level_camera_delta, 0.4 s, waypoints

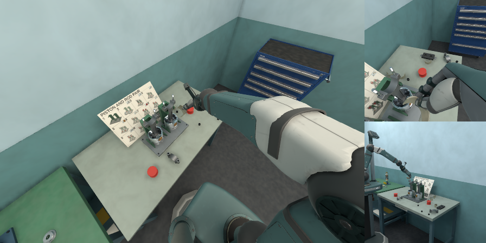R 17 486 429, -65 74 16, 59 36 73, 0, tips 16 39 125, 24 50 126, 7 50 126. Base. Head 40 55. Camera 841, 0 82 57, 100 0 0

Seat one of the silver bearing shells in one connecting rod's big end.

R490529521505531530500t503513495i498493497m499495496 B500500500
